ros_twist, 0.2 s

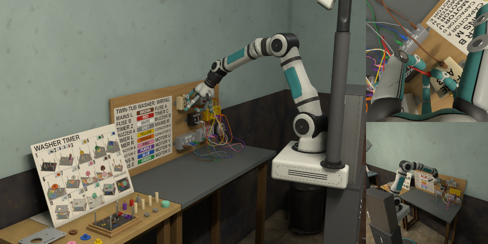R 691 -207 268, 55 6 -83, 81 -28 52, 17, tips 0 -17 133, 113 -36 129, 11 11 131, -11 12 132, -113 -37 129. Base. Camera -256 1889 721, 42 -88 -22, -90 -43 0

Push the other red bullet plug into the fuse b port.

twist: {linear: {x: 0.010, y: 0.000, z: 0.005}, angular: {x: -0.09, y: -0.23, z: 0.00}}
gripper: {position: 0.014}
thumb: {thumb_x: 0.000, thumb_y: 0.000, thumb_z: 0.000}
index: {index_x: 0.000, index_y: 0.000, index_z: 0.000}
middle: {middle_x: 0.000, middle_y: 0.000, middle_z: 0.000}
ring: {ring_x: 0.000, ring_y: 0.000, ring_z: 0.000}
little: {little_x: 0.000, little_y: 0.000, little_z: 0.000}
cmd_vel: {linear: {x: 0.000, y: 0.000}, angular: {z: 0.00}}
